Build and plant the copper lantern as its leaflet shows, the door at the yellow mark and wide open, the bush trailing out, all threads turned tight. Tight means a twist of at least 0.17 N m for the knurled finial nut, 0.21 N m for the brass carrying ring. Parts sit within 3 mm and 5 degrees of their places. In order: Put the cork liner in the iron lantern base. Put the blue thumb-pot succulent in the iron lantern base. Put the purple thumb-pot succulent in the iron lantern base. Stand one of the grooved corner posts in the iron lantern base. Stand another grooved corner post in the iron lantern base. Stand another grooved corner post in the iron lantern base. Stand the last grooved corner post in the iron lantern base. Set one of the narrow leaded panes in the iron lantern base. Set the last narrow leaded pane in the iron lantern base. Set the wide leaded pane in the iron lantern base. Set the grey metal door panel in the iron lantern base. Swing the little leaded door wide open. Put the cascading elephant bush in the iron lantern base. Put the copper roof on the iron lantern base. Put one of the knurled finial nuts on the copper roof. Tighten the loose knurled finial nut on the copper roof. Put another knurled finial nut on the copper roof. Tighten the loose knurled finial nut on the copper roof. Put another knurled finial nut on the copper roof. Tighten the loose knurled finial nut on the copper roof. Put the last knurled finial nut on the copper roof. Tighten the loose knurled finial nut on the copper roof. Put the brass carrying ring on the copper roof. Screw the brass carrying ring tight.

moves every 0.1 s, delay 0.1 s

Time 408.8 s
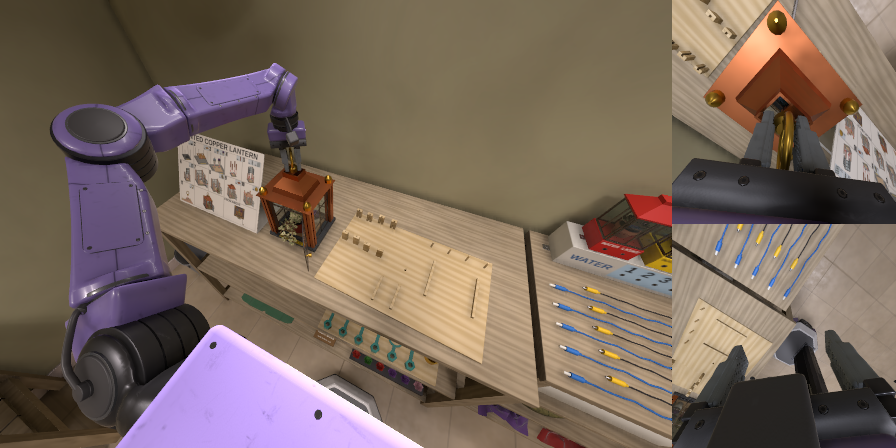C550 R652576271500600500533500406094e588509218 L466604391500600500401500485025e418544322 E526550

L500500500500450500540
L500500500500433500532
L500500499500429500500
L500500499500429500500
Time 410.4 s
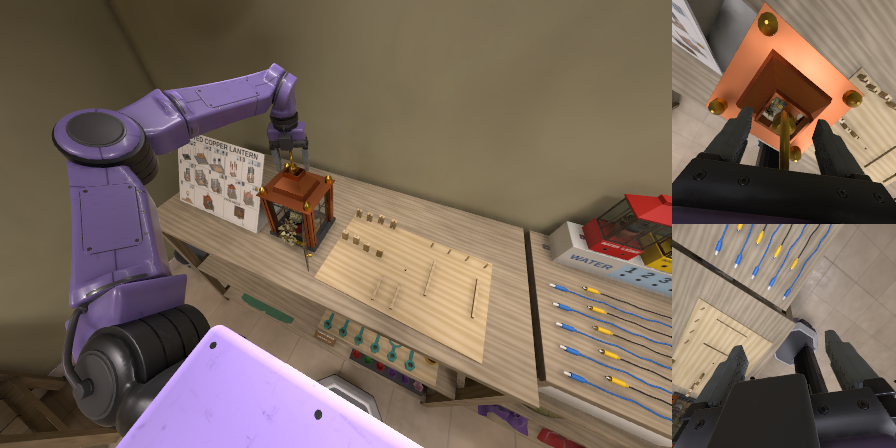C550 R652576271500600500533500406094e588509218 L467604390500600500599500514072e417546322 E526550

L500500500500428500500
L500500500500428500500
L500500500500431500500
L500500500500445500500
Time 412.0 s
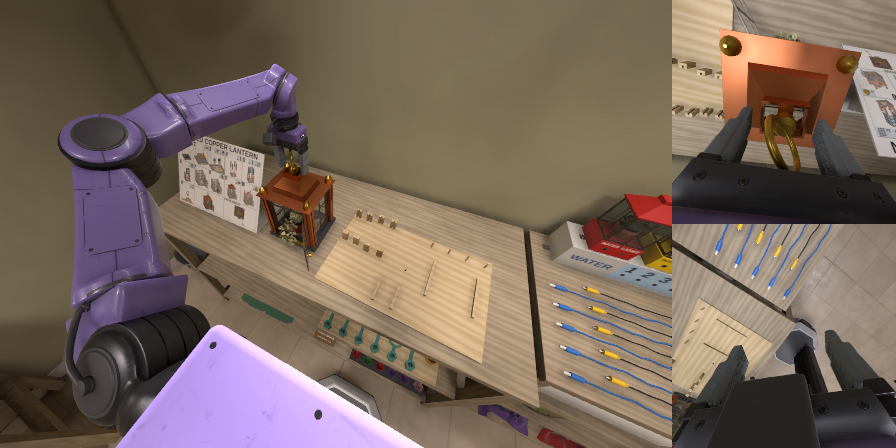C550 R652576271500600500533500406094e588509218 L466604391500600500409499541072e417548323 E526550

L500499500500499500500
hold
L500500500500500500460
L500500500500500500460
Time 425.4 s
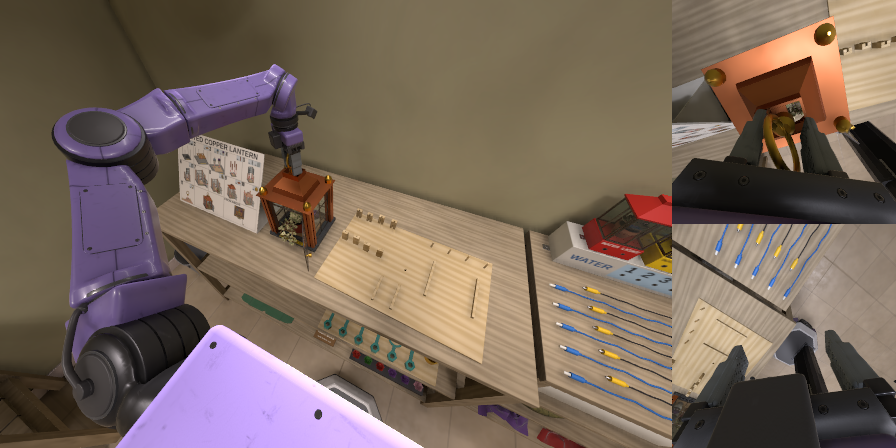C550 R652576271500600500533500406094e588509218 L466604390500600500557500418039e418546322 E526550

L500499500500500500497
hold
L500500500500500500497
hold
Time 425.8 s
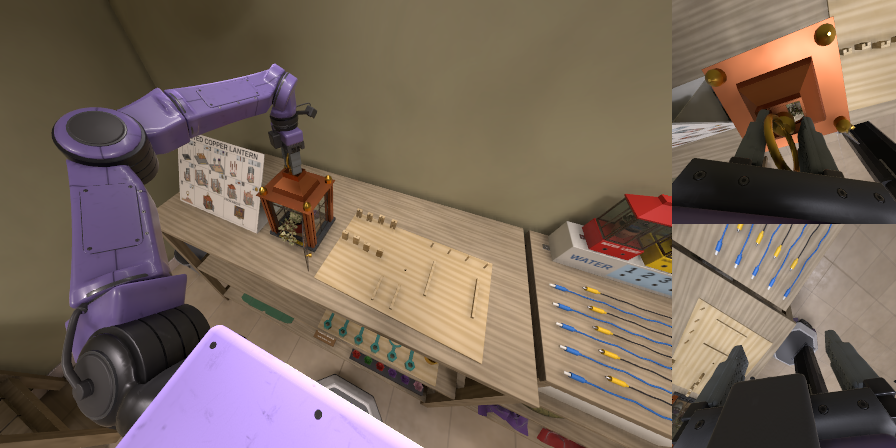C550 R652576271500600500533500406094e588509218 L466604390500600500557500418033e418546322 E526550

L500500500500500500497
hold
L500500499500500500497
hold
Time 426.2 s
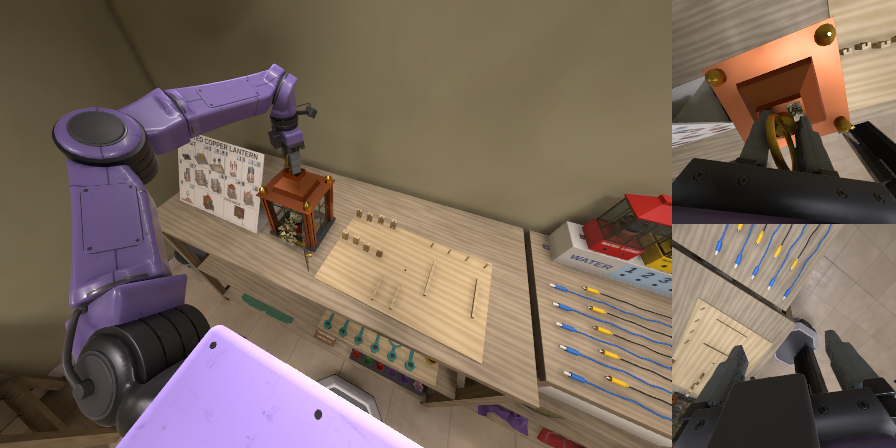C550 R652576271500600500533500406094e588509218 L466604391500600500557500418027e418546322 E526550

L500500499500500500497
hold
hold
hold
L500500499500512500500
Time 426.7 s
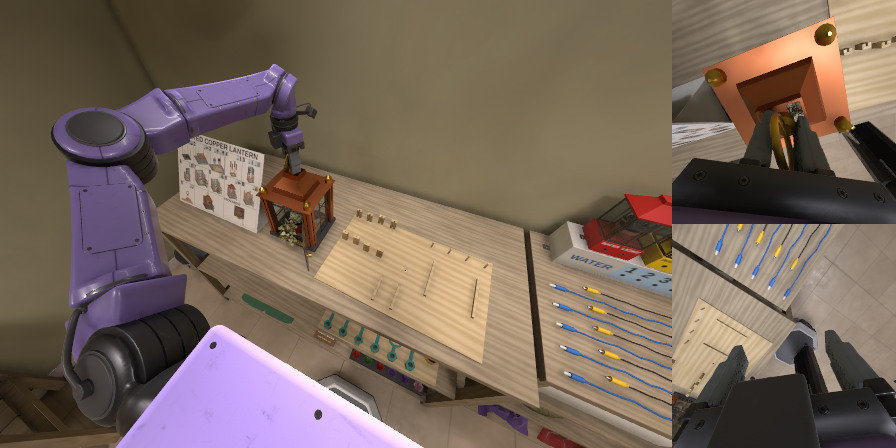C550 R652576271500600500533500406094e588509218 L466604390500600500557500418025e418546322 E526550

L500500500500533500500
L500500500500552500500
L500500500500561500500
L500500500500564500500
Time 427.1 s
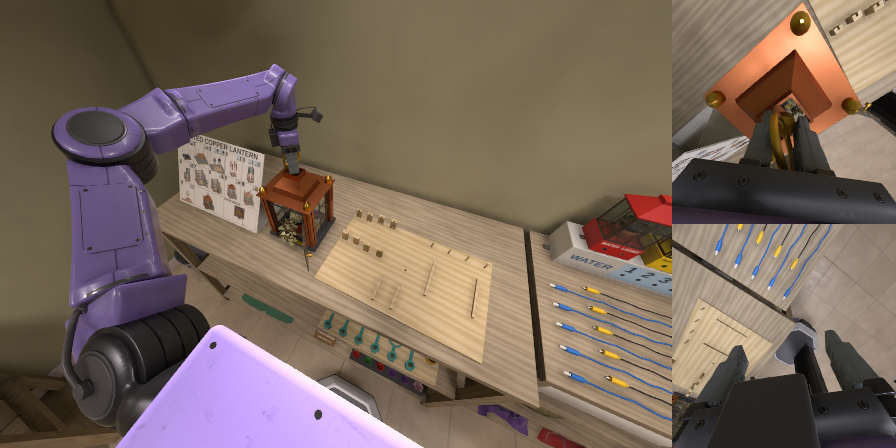C550 R652576271500600500533500406094e588509218 L466604391500600500518500402025e418546322 E526550

L500500500500564500500
L500500500500560500500
L500499500500551500500
L500499500500541500500
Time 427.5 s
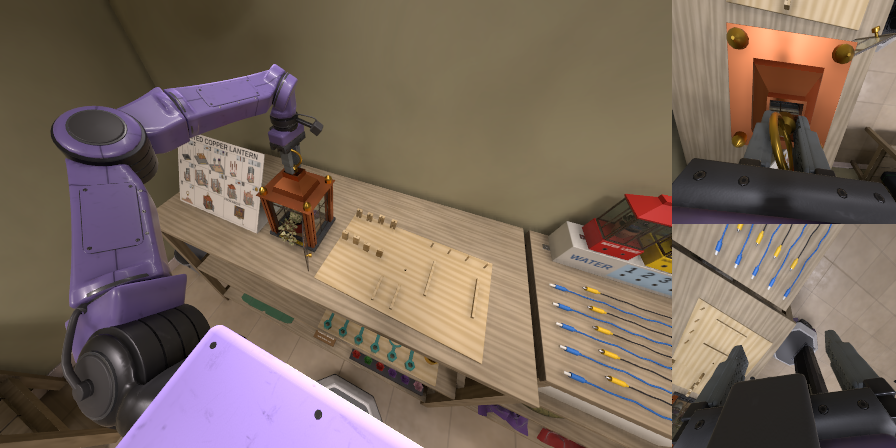C550 R652576271500600500533500406094e588509218 L466604391500600500445500416026e418545322 E526550

L500499500500532500500
L500499500500525500500
L500499500500518500500
L500499500500512500500
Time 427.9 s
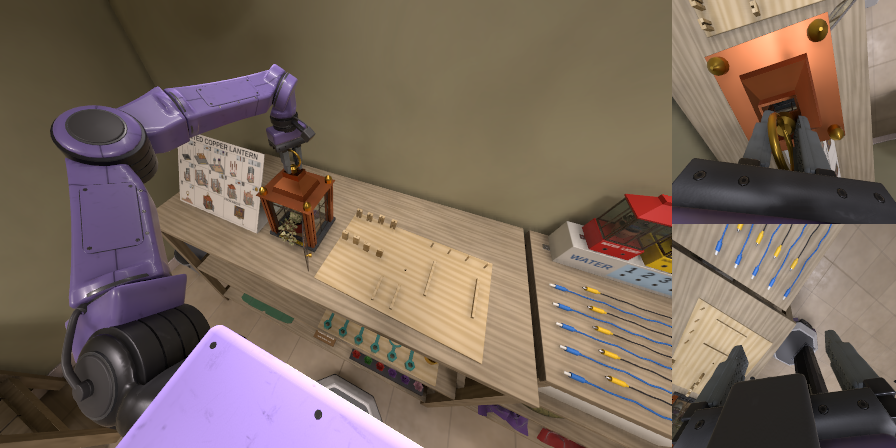C550 R652576271500600500533500406094e588509218 L466604391500600500418500443026e418545322 E526550

hold
L500499500500503500496
L500500500500500500508
hold
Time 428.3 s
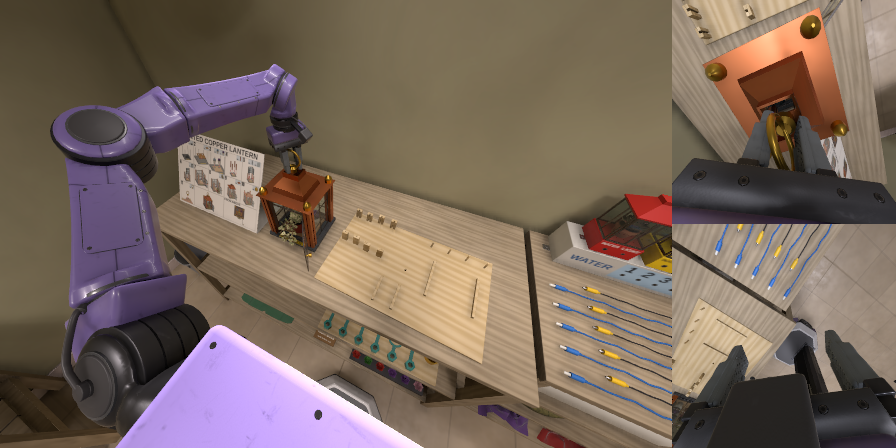C550 R652576271500600500533500406094e588509218 L466604391500600500415500448027e418545322 E526550

hold
hold
hold
L500500500500501500533
hold
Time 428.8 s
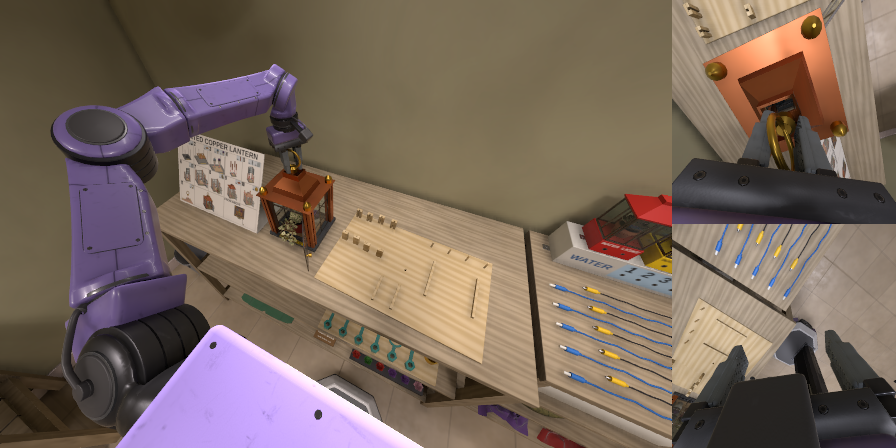C550 R652576271500600500533500406094e588509218 L466604391500600500415500447042e418545322 E526550

hold
hold
L500499499
L500493499
L500485500
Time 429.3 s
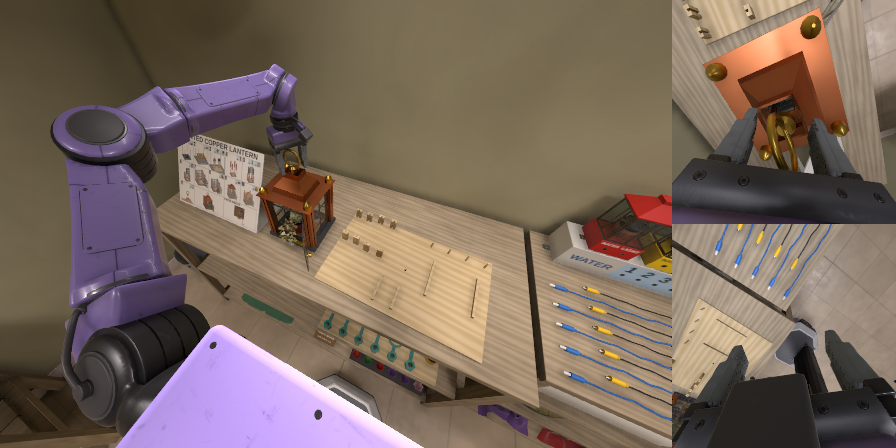C550 R652576271500600500533500406094e588509218 L466604391500600500415500448060e418545322 E526550

L500470499
L500458497
L498450489
L496451480
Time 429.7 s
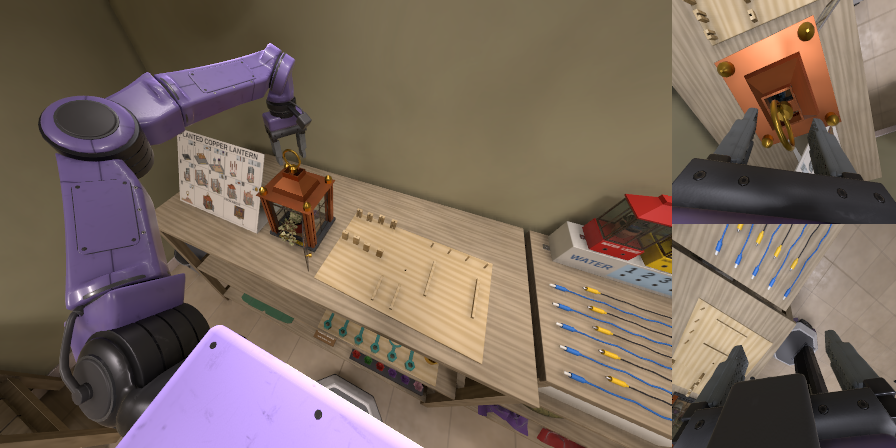C550 R652576271500600500533500406094e588509218 L466593390500600500415500448060e419542321 E526550

L496456473
L496463472
L496473477
L497482484
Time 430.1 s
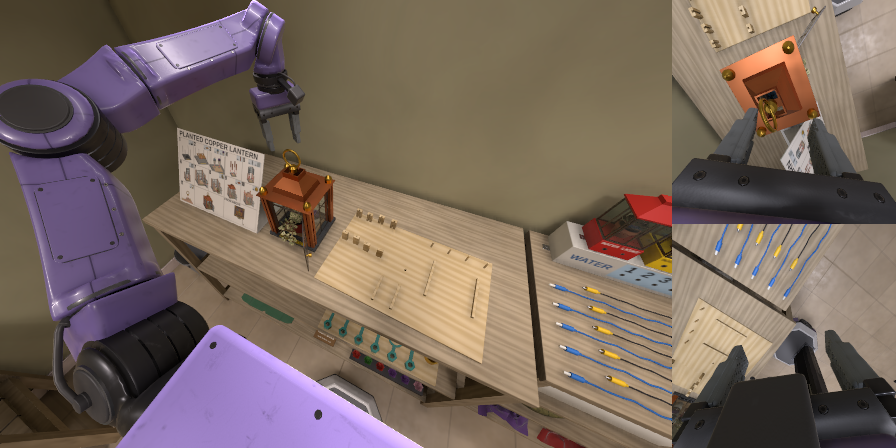C550 R652576271500600500533500406094e588509218 L465577381500600501415501448060e416535315 E526550

L498491492
L500496497
hold
hold
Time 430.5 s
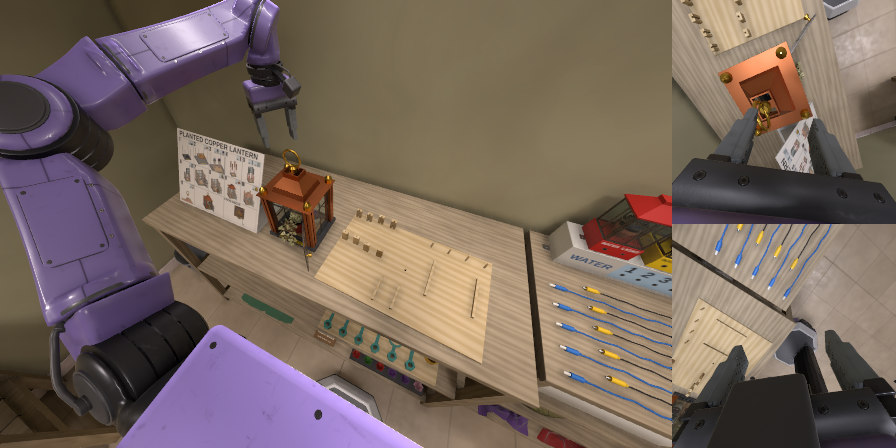C550 R652576271500600500533500406094e588509218 L464574378500600500415500448060e414533312 E526550

hold
hold
hold
hold
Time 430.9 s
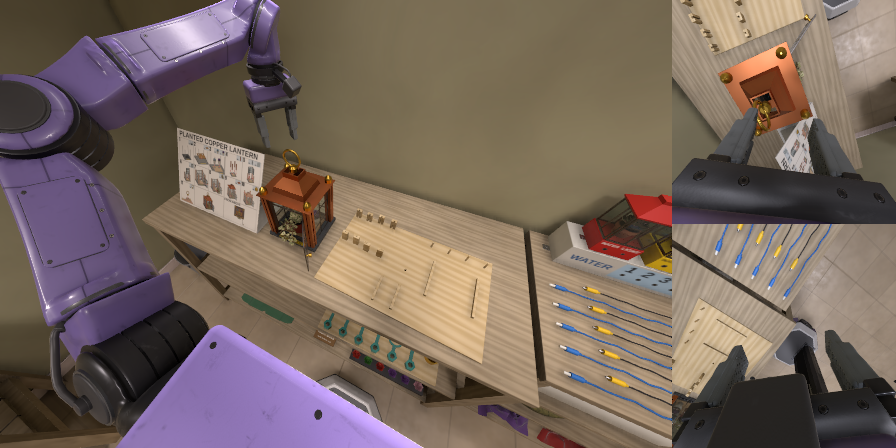C550 R652576271500600500533500406094e588509218 L464574378500600500415500448060e414533313 E526550

hold
hold
hold
hold
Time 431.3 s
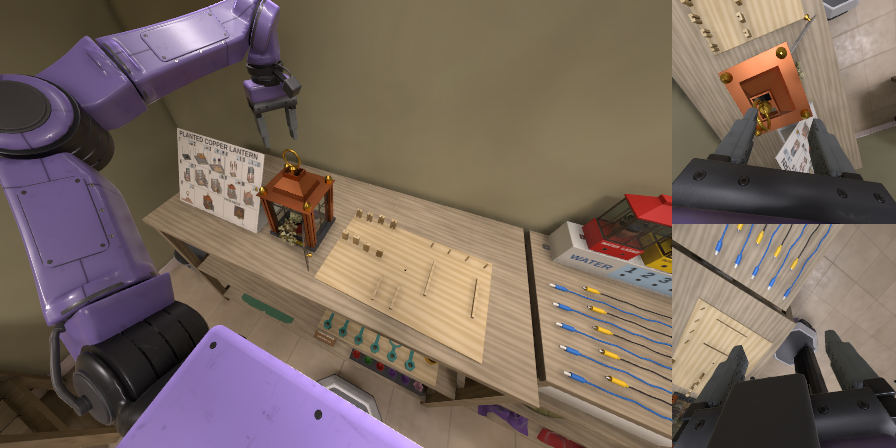C550 R652576271500600500533500406094e588509218 L464574378500600500415500448060e414533313 E526550

done
